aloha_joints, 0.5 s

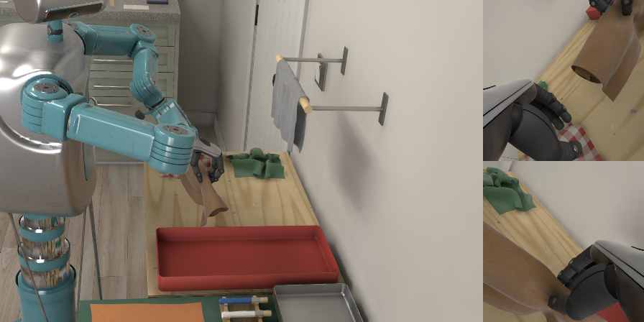R joints 90 29 -100 121 41 -81 92, 449 -58 120, 0 0 -100, 99 12 0, 8, tips 15 35 124, 21 57 125, 4 59 125. L joints 80 50 -101 139 28 -80 88, 387 144 93, 0 0 -100, -99 16 0, 29, tips 15 -25 124, 21 -69 125, 4 -69 125. Torso joints 320. Base. Camera 262 -1662 1019, 15 87 -46, 99 -14 8
[1.401, 0.867, -1.759, 2.422, 0.491, -1.390, 1.535, 0.30, 0.015, -0.025, 0.124, 0.021, -0.069, 0.125, 0.004, -0.069, 0.125, 1.570, 0.503, -1.750, 2.114, 0.707, -1.421, 1.611, 0.09, 0.015, 0.035, 0.124, 0.021, 0.057, 0.125, 0.004, 0.059, 0.125, 0.320, 0.000, 0.000, 0.000]

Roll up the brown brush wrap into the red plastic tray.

[1.402, 0.867, -1.759, 2.423, 0.492, -1.391, 1.535, 0.31, 0.015, -0.025, 0.124, 0.021, -0.069, 0.125, 0.004, -0.069, 0.125, 1.620, 0.659, -1.760, 2.155, 0.762, -1.234, 1.373, 0.06, 0.015, 0.036, 0.124, 0.021, 0.055, 0.125, 0.004, 0.057, 0.125, 0.320, 0.000, 0.000, 0.000]
